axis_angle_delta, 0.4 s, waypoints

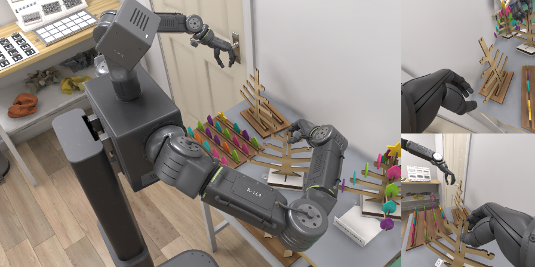R 476 -108 203, -34 50 -80, 66 73 18, 15, tips 12 28 104, 18 55 105, 4 55 105, -10 61 102, -23 63 92. L 525 351 209, -1 -21 -98, -82 56 -11, 16, tips 12 -25 104, 18 -54 105, 3 -53 105, -10 -54 102, -23 -56 92. Base. Camera -121 -842 1139, 28 67 -69, 87 -48 -13

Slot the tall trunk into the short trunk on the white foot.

right position: 3.5 -7.9 2.4; rotation: -0.75 -0.43 -0.51 8.3; gripper: 1.4; thumb: 0.0 0.0 0.0; index: -0.1 0.1 0.0; middle: 0.0 0.0 0.0; little: 0.0 0.0 0.0
left position: 0.9 -4.7 7.0; rotation: -0.31 0.11 0.94 16.9; gripper: 1.5; thumb: 0.0 0.0 0.0; index: 0.0 0.0 0.0; middle: 0.0 0.0 0.0; ring: 0.0 0.0 0.0; little: 0.0 0.0 0.0
base: 0.0 0.0 0.0
